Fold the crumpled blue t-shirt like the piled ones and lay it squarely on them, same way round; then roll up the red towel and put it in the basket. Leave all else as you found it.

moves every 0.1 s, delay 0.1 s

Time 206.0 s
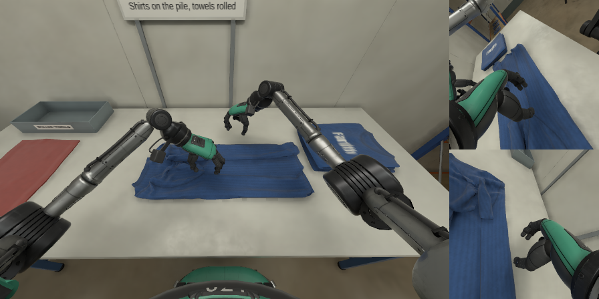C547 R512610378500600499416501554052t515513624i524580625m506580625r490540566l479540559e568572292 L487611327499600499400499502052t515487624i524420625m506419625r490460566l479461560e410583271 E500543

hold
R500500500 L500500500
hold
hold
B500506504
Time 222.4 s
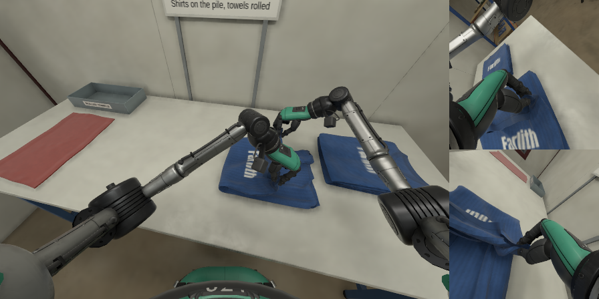C547 R555608370484598506409482538000t515535624i524549625m506550626r490543556l478542551e593577279 L543606316499600500401499514000t514463625i525449626m506447625r490457556l478458551e449583285 E500543

hold
R498500500 L498500500 B500499500
R496500501 L496500501 B499497500
R495499501 L495499501 B499495500
R495499501 L495499501 B499494500
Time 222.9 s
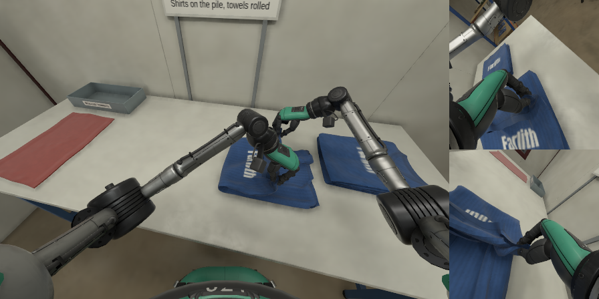C547 R554608370484598506409482538000t515535624i524549625m506550626r490543556l478542551e592577279 L542606316500600500401500514000t514463625i525449626m506447625r490457556l478458551e449583285 E500543

R493499501 L493500501 B498493499
R490500502 L491500502 B498491499
R489499502 L489499502 B498490500
R489500503 L489500502 B497489500
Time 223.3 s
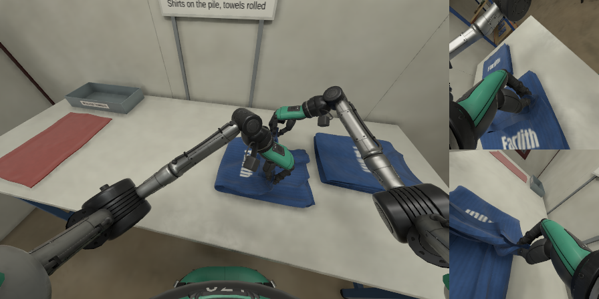C547 R551608371484598506409482537000t515535624i524549625m506550626r490543556l478542551e591577280 L538606317500600500401500514000t514463625i525449626m506447625r490457556l478458551e446583285 E500543

R488500503 L488501503 B497488499
R486499502 L486500502 B497486499
R485499503 L485499503 B497485500
R485500503 L485500503 B496485500
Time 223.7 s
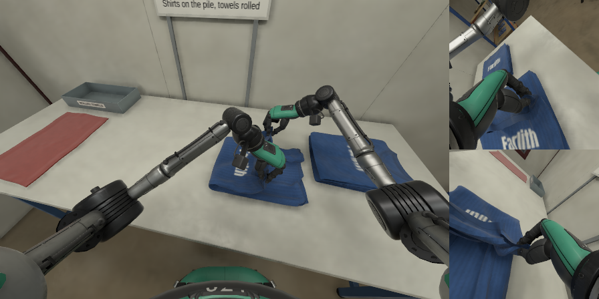C547 R545608372484598506409482538000t515535624i524549625m506550626r490543556l478542551e588577282 L533606318500600500401500514000t514463625i525449626m506447625r490457556l478458551e441584284 E500543

R484500503 L484500504 B496485499
R483499503 L483499503 B496484499
R483499504 L483499503 B496484499
R483500504 L484500504 B496484499
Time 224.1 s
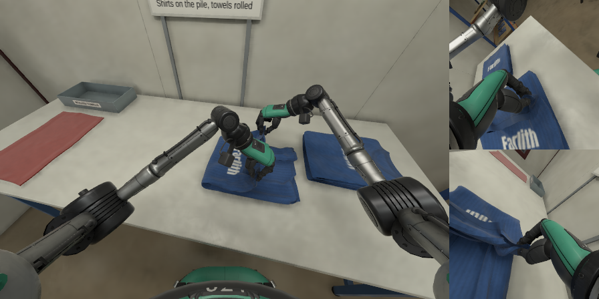C547 R538608373484598506409482538000t515535624i524549625m506550626r490543556l478542551e584577284 L526606319500600500401500514000t514463625i525449626m506447625r490457556l478458551e436584283 E500543

R483500504 L484500504 B496484499
R483499504 L483500504 B496484500
R484499503 L483500503 B497484500
R484499503 L484499503 B497485499
